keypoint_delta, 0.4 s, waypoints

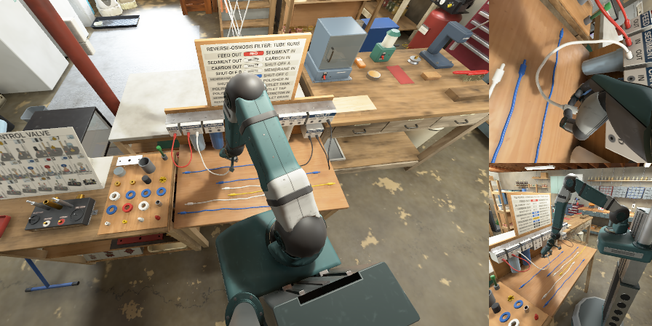R -63 863 555, 38 90 19, -84 25 48, 2, tips 19 34 107, 19 57 108, 7 45 62. Base. Head -18 58. Camera 980, 0 85 53, 100 0 0

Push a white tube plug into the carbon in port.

R559536501476511491488504494t501511495i502489494m500499501 B500500499 E497498
